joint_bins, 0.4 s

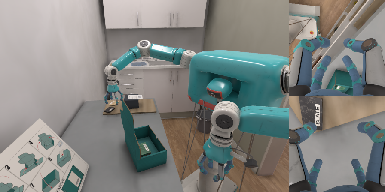R joints 86 81 -110 78 113 -63 -82, 470 -544 916, 1 0 -100, 6 100 0, 91, tips 0 -52 123, 52 0 123, 0 52 123, -52 0 123. L joints 78 56 -76 106 -92 83 116, 447 214 937, 0 1 -100, 63 77 0, 36, tips 0 25 123, 24 0 123, 0 -25 123, -25 0 123. Torso joints 458. Base. Camera 838 394 1374, -51 -76 -40, -83 56 -1

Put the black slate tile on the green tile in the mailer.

106 118 141 66 149 115 95 185 128 128 128 128 128 128 128 128 128 128 128 128 128 128 128 128 128 128 128 73 128 128 128 128 128 128 128 128 128 128 128 128 128 128 128 128
